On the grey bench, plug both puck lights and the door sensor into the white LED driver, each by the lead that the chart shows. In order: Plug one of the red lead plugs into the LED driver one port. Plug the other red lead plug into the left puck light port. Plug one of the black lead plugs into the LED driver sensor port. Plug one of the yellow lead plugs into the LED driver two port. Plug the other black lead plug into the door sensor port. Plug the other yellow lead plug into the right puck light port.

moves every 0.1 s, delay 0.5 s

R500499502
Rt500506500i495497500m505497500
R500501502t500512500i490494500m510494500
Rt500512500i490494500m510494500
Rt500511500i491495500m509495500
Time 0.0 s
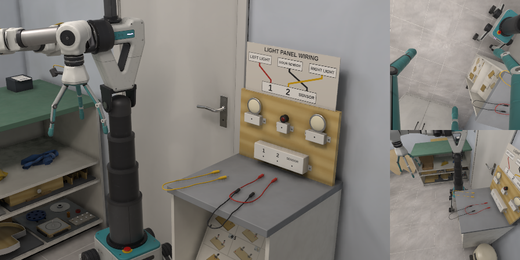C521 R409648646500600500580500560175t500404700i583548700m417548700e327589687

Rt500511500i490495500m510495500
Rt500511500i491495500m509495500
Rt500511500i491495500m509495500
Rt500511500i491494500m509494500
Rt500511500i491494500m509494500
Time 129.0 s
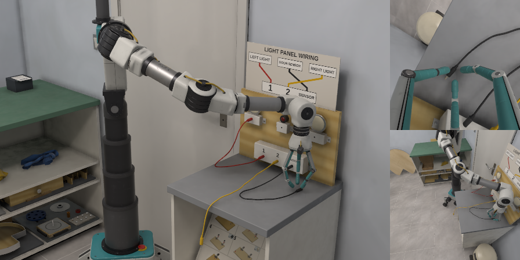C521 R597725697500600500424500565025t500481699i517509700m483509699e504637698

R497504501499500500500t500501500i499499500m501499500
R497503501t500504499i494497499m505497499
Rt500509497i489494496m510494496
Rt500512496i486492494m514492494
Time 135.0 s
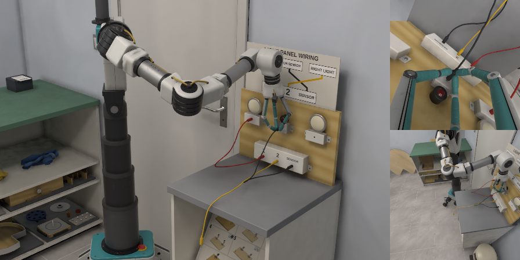C521 R581684739516597516417504556006t500486698i507504697m494504697e494634680

R496499500508501494500t500499500i501501500m499500500
R495500498513502490500t500499500i501501500m498501500e469503470
R494501496517503487500t500498500i501500499m497501500
R494502494519503486500t500498500i501500499m497502500
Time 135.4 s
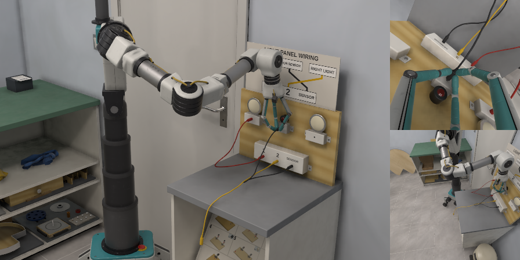C521 R581684739516597516417504556006t500486698i508504698m494504697e494634680

R494503494520503485500t500494500i508504500m492505501
R495503494520503485500t500495501i508505502m491505502
R495503494520503485500t500497501m492504502
R495503494520503485500t500500501
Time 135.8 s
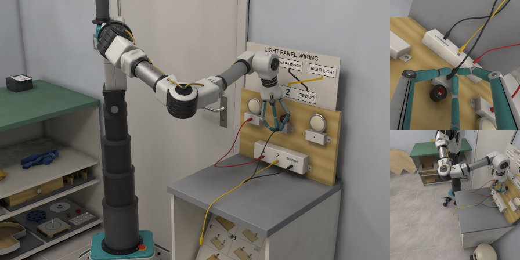C521 R581684739523594524419505558011t500484698i510506698m493504697e489635676

R495503495521503485500t500503501i498499501m501499501
R495504496521503485500t500504500
R495504496521503485500t500502499i497498499m503498499
R495505496520503485500t500508497i489494496m510494496
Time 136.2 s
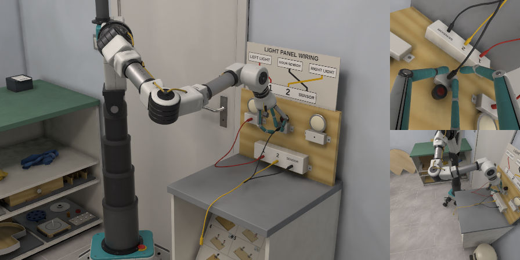C521 R581685738539582542421505562027t500478699i517510699m485509698e475636664

R496505497520503485500t500502500i496498499m504498499
R497505498520503485500t500507498i491495497m509495497
R498504498517503487500t500497502i506503502m495503502
Rm494503502
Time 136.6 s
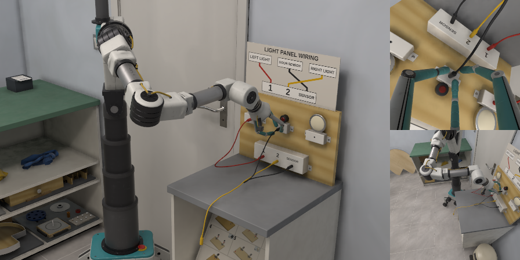C521 R580685737552563557424503565024t500481699i516509700m484509700e461635657

R499499500505502496500t500496502m493504503
Rm497501501
hold
Rm501500500
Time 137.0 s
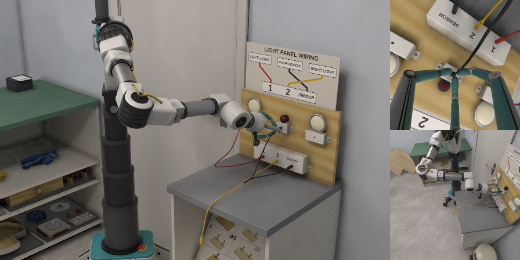C521 R580685737562540567426501567009t500487698i508505697m491505697e452635654

hold
hold
R499498503
R499498504
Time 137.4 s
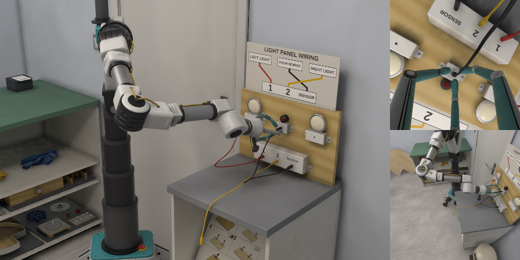C521 R580685736565532569428500569022t500483700i515508699m484509700e450638654

hold
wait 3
Rt500502499i499499500m503498499
Rt500508497i491495497m510494496
Rt500502500i498499500m503498499
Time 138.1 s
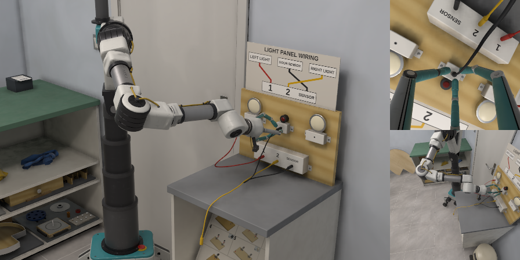C521 R580685737565532569428500569022t500483700i515508699m485509700e450638654

Rt500506498i492496497m508495497
Rt500510497i489494496m512492495
Rt500507498i492496497m509495497
R499498502t500504499i496498499m506496498
R498497503t500505499i494496498m509495497
R499497504t500507497i492495496m511493495
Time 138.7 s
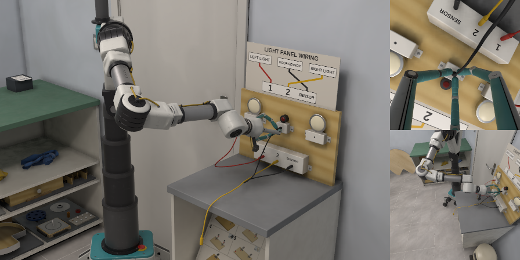C521 R580685737565532569428500569011t500487699i510506698m490506698e450638654

R500497505t500508497i491494496
R501498505
R501498505i490494496
Rt500510497i488493495m513492495
Rt500512496i486492493m515490493
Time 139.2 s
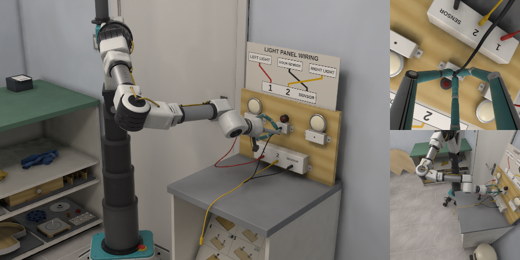C521 R580685737565532569428500569006t500489698i507504697m492505698e450638654

Ri485491493
hold
Rt500515494i482489491m519488491
R499498504t500519492i477486488m523485488
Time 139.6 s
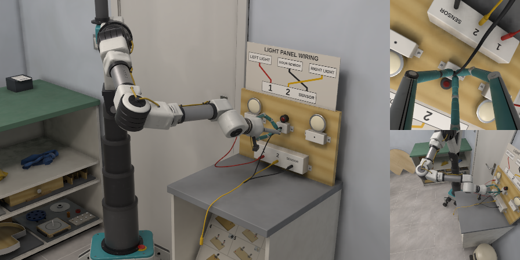C521 R580685737565532568428500569005t500489697i507504697m493505697e450637654

R498498503t500520492m524485487
R497497503i476485487m524484487
R497497504t500520492i475485487m526484486
R499497506
R501498507
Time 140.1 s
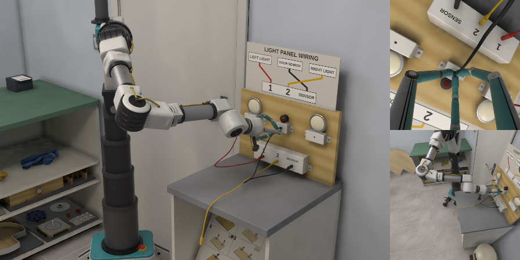C521 R580685737565532568428500569004t500490697i507504697m494504697e450637654

R503498508t500518494i478486489m523486489
R504498509t500513496i484490493m516489492
R505498511t500507499i491494496m510493496
R506498512t500502501i497498499m503497499
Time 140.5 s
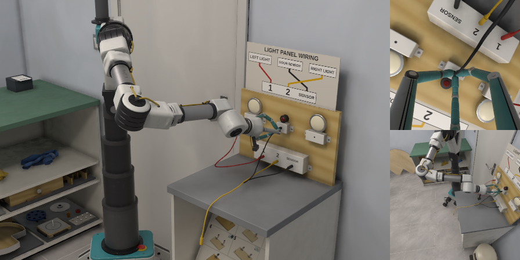C521 R580685737565532568428500569003t500491696i506504697m494504697e450637654

R506497513
R507497513
Rt500506498i493498499
R506498511500500499500i493497499m503496499
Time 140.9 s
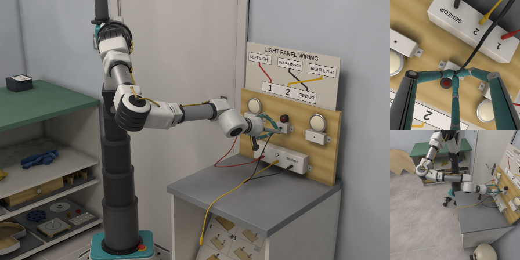C521 R580685737565532568428500569003t500491696i507504697m495504697e451637654

R503499508t500507498i491492497m504496499
Rt500507498i492490496m506496498
Rt500509497i491489495m507495497
Rt500510497i490488495m508495497
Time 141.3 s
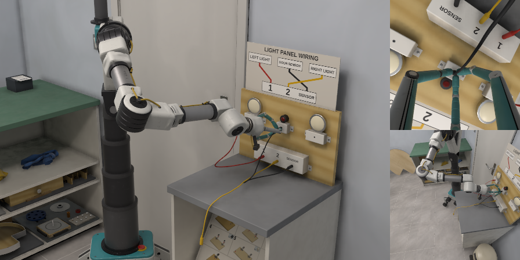C521 R581685738565533568428500569007t500488698i510504696m495505697e452638655

Rt500505499i495494498m504498499
Rt500499500i500500501m500500501
Rt500499500i501501500m499501500
Rt500498500i501501500m498501500
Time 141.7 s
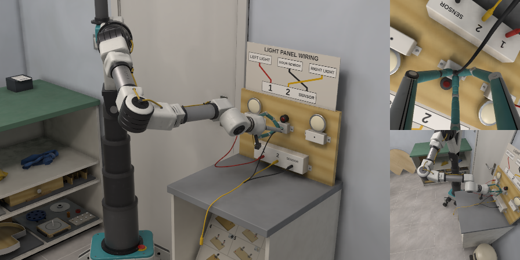C521 R582684740565532568428501569006t500488698i508507698m496504697e453639655

Rt500498500i502501500m498501500
Rt500498500i503501500m497501500
Rt500495500i506502500m491504501
Ri506502501m490504502
Rt500496501
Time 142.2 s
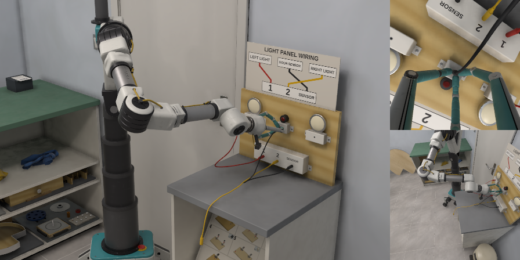C521 R583684740565532569428500569009t500487699i509508698m495505697e453639655

Ri503500501m496502501
R496499499m498501501
R493500495i501500500e495495496
R490500491t500501500i499499500m501500500
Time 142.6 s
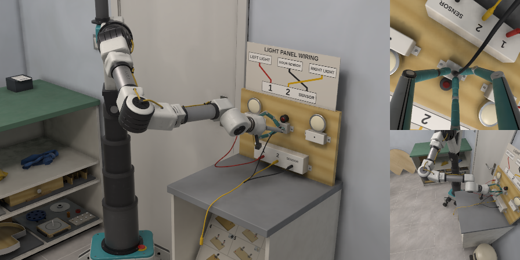C521 R583685740565532569428500569019t500482699i514509698m489508698e453640656

R490500491t500506498i492496498m507496498
R492500493t500502500i498499500m502499500
Rt500504499i496498499m504497499
Rt500509497i489494496m511493496
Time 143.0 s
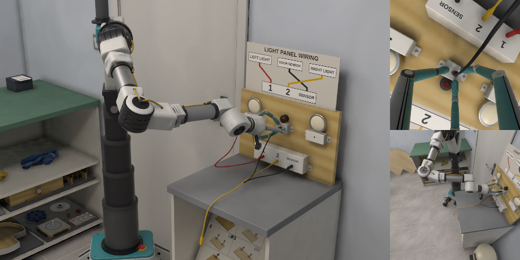C521 R582685740565532569428501569028t500479700i517510699m483510699e453639656

Rt500500501i502501501m499501501
Rt500496502m495503502
R499498502i508505503m492505503
Ri503502501m497502501
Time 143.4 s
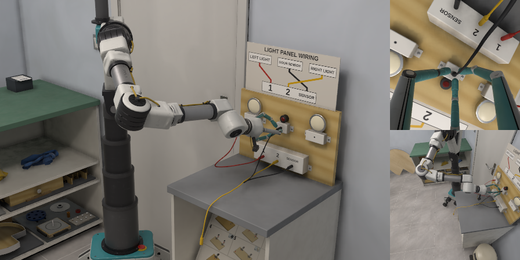C521 R580685737566532569428501569019t500483699i513508699m486508699e450637654

Rt500502500i498499500m502499500
Rt500505499i493496498m507496498
R499498502t500502500i498499500m502499500
hold
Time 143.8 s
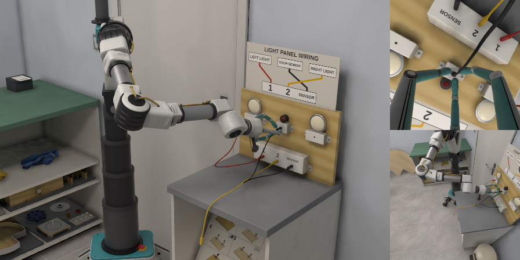C521 R580685736565532569428500569020t500483699i514508699m486508699e450637653

Rt500502501i500500501m501499501
R499498502t500505500i496498500m504497500
Rt500506500i496497500m505497500
Rt500506500i496497500m505497500
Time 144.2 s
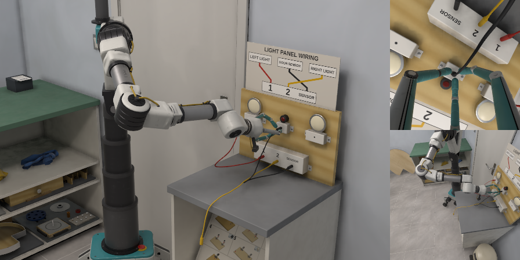C521 R580685736565532569428500569014t500486699i511507699m489507699e450637653

Rt500501500i496497500m500500499
Rt500500499i499500500
Rt500509496i492495496m511493495
Rt500515494i486492493m518489493
Rt500514495i485491493m518489493
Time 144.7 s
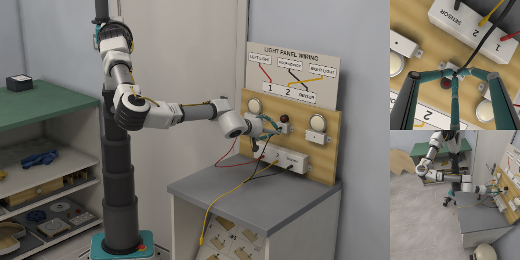C521 R580685736565532569428500569008t500490700i509505700m490506700e450637654

Ri485491493
R498497503
R500497505
R501497506
hold
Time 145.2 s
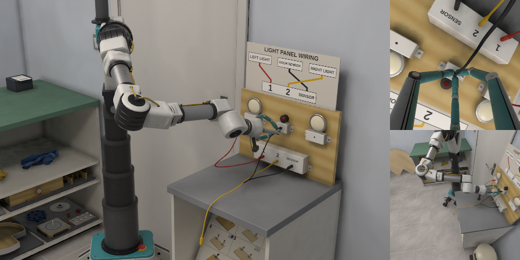C521 R580685736565532569428500569004t500492699i507504699m492506699e450637654

Rt500515495i483490492m518488492
Rt500516494i480489491m520487491
Rt500518493i478488489m522486490
hold
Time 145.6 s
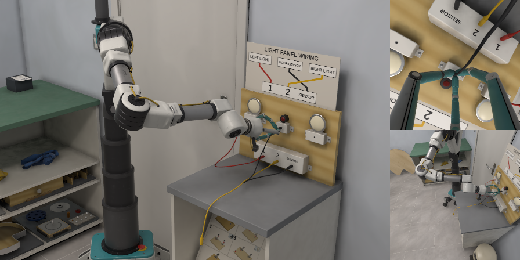C521 R580685736565532569428500569003t500492699i507504699m493505699e450637653

hold
R502499506t500523490i471483484m529481485
R503499506t500525489i470482483m530480483
R504499508i469482483m531480483
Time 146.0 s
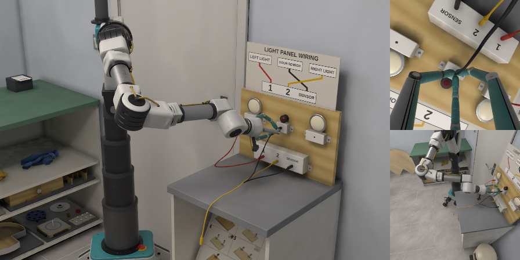C521 R580685736565532569428500569003t500493699i507504699m493506699e450637653

R505499509
R507499511
R508499512
R508499514
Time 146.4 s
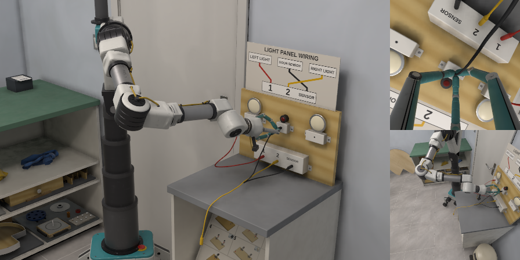C521 R580685736565532569428500569002t500493698i507504699m494506699e450637654

R508500513
hold
hold
hold
